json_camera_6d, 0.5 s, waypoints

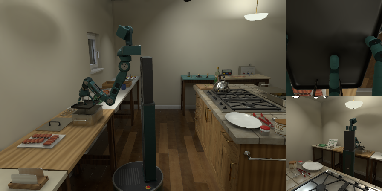R -548 88 1827, 3 97 23, 82 11 -57, 109, tips 0 -103 143, 69 40 154, 5 -3 141. Base. Camera 685, -3 -97 -24
{"arm": {"position": [-0.548, 0.088, 1.827], "rotation": [0.578, -0.208, 0.789, 0.815, 0.110, -0.569], "gripper": 0.109, "thumb": [0.000, -0.103, 0.143], "index": [0.069, 0.040, 0.154], "middle": [0.005, -0.003, 0.141]}, "base": [0.000, 0.000, 0.000]}

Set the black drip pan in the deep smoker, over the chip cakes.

{"arm": {"position": [-0.538, 0.098, 1.830], "rotation": [0.566, -0.238, 0.789, 0.822, 0.093, -0.561], "gripper": 0.134, "thumb": [0.000, -0.120, 0.128], "index": [0.090, 0.052, 0.143], "middle": [0.005, -0.003, 0.141]}, "base": [0.000, 0.000, 0.000]}
